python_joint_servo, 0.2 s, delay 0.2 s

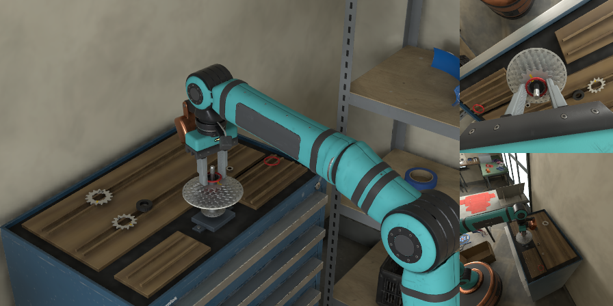R joints 30 8 77 0 94 8, 644 -343 122, 0 0 -100, 63 78 0, 40. Camera 216 1048 1073, 23 -82 -52, -96 -26 -1
arm.servo_j([0.532, 0.145, 1.348, 0.000, 1.649, 0.147])
arm.gripper.move(0.040)

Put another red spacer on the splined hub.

arm.servo_j([0.531, 0.143, 1.354, 0.000, 1.640, 0.148])
arm.gripper.move(0.001)
